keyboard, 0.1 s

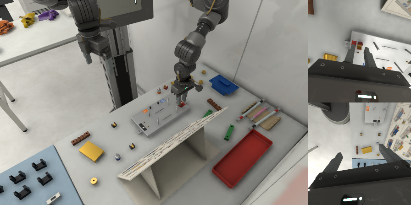R -215 444 606, 0 100 0, 80 0 -60, 110. L 121 733 693, 0 100 0, -79 0 -62, 28. Base. Camera 797, -2 73 68, 100 2 0

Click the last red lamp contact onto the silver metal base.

L> a5 r4 w11 q1 z6
